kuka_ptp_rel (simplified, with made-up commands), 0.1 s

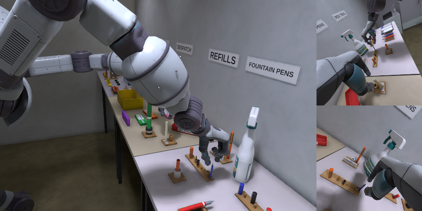R joints 12 137 -33 102 10 -1 138, 631 -721 103, 8 -2 -100, 91 -40 8, 8, tips 21 38 153, 23 79 155, 9 54 93. L joints 124 -7 -87 66 101 -57 -16, 705 -409 158, 1 0 -100, -7 100 0, 13, tips 21 -34 153, 23 -82 155, 8 -54 93. Torso joints 382. Camera 26 -1035 559, 66 66 -36, 72 -69 3

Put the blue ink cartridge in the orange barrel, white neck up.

R: PTP_REL {A1 0.13, A2 -0.06, A3 -0.08, A4 0.02, A5 -0.04, A6 -0.02, A7 -0.07}
R: GRIP(8.7)
L: PTP_REL {A1 0.07, A2 0.11, A3 -0.01, A4 0.26, A5 -0.05, A6 0.05, A7 0.17}
L: GRIP(13.6)
